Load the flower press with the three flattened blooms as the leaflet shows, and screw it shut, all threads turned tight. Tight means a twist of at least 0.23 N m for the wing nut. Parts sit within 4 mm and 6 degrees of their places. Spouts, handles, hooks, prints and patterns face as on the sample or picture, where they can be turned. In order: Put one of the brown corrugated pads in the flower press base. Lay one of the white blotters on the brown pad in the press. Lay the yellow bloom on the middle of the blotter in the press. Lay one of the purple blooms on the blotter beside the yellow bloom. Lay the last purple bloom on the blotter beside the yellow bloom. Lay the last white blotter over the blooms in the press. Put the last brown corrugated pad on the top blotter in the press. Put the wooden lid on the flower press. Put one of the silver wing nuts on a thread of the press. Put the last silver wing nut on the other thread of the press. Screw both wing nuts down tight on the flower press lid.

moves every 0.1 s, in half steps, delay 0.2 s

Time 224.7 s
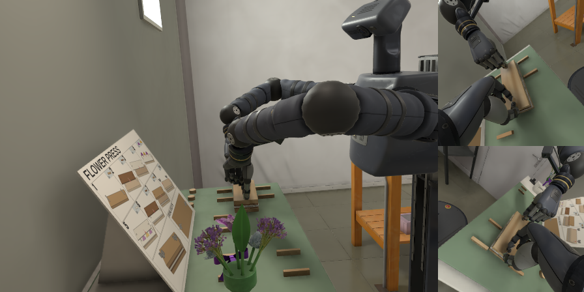C513 R511587533500600500504500400007t515531625i515563625m506543574r490540566l478539560e551524619 L511587494501600500506500400008t516470625i515437626m506456575r490460566l479461559e546519402

R500498500500566500500 L501500502500568500500t499499499
R500500500500560500500t500504499i500499500e508458494 L500500500500560500500t499498499e473514539
R502500499500560500500t501508498i501494498m500500498r500500498l501500498e504494502 L502500499500558500500
R502500499500562500500t501508498m501500497r500500497e497526507 L500500500500562500500
R500500500500566500500l501500497e489546505 L500500500500566500500i500502499
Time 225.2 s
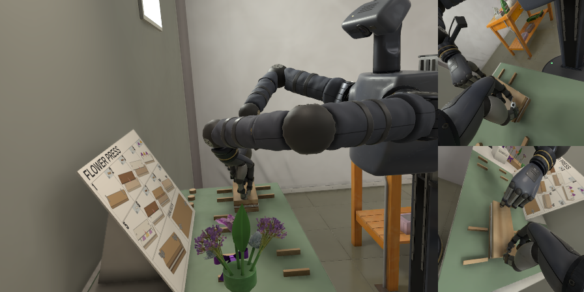C513 R511588533500600501445501417006t515532624i515563625m506543574r490540566l478539560e556511621 L511587494501600500445500416007t515469624i515437626m506456575r490460566l479461559e539529410

R497498502500574500500t501505499i500497499m500500497r500500497l501500497 L500500500500572500500
R496498501500584500500t501505499i500496499m500500497r500500497 L500500500500582500500e473502571
R499498498499588503500m500500497r500500497l500500498 L500500500500588500500
R501498497501590502500t501506499l500500498 L500500500498590501500t499500500i500499500e481494573
R499494498501562502500t501502499i501498499l500500499 L500496500500562500500t499502500i500498500
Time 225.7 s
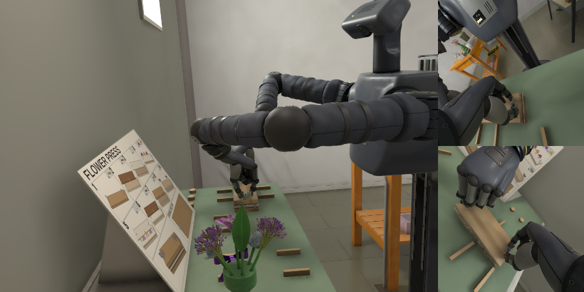C513 R511588533501600500404501472003t514534623i516561624m506544569r490540562l479539556e552518618 L511587494501600500404501471007t515469624i515438625m506456575r490460566l479461559e532531426

R500490500500518500500t501500500i500501500m500500502r500500501l500500501 L500490500500516500500i500497500
R502482499500470500500t501499500m500500502 L502480499498470501500t499502500
R502472499502432499500t501498501i499505501m500500505r500500504l500500503 L502470499498432501500t499500500e513486448
R503474501502414499500t501502500i499500500r499500504l500500504 L500476500500414500500t501494499i500504499m500500499r500500499e521486431
R500488500499410498500t501506498i500495499m499500500r499501501l500500501 L500490500500410500500t502484496i502514496m500500497r500500497l500500498e526492424
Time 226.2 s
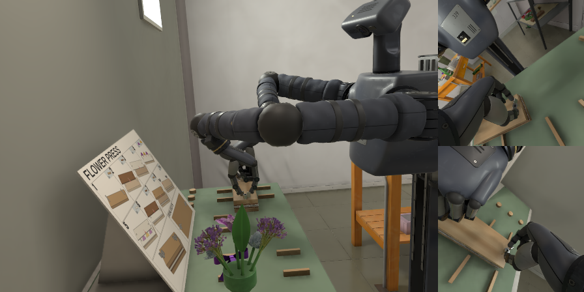C513 R511585533500600500401500489004t514534624i516562624m507544570r491540562l479539556e547517612 L511584494500600500401500489010t514471624i515436625m506456575r490460566l479461559e530529434

R500498500497414499500t500498500i500499500m499500502r500500502l500500502e536498536 L502498499500414500500t501496499i500502499m500500499r500500499l500500501e529494425
R498500501497422499500t501500500i500499500r500500501 L499500498500422500500t501489496i501509497m500500498r500500498l500500499
R500500500497430499500t501504499i501496499m500500499r500500499l500500499 L500500500501430502500t500504501i499496502m500500501r500500501l500500501
R500500500500432500500t501512497i502490497m500500497r500500497l501500497 L502500499501432502500t501495499i501505499m500500499r500499499l500500499e533488444
R500500500500432500500t499496501i499502501m500500499r500500499l501500500e489554502 L502500499500432500500t499510503i499493503r499500500
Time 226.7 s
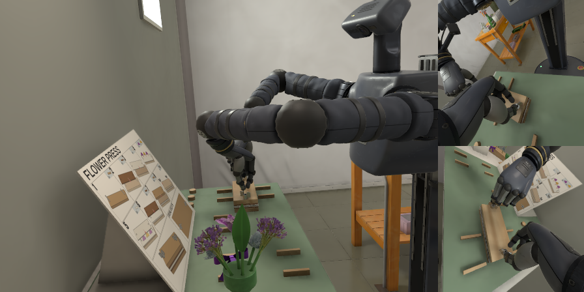C513 R511582533500600500437501422003t515534624i516562625m506543574r490540565l478539559e557516623 L511582494500600499438500422000t516460621i517444622m506456573r490460564l479461559e536527415

R499500498500430500500i499505502m500500502r500500502l500500502e481582496 L500500500502432499500i499494502m500500501r500500501l500500501
R499502503500426500500r500500502l500500502 L500500500500426500500
R501500502500420500500m500500502r500500502l500500501 L500500500500420500500e531450474
R502498499498424501500 L500498500501426502500r500500501e526432492
R501500497498434501500 L500496500501438502500e521424505
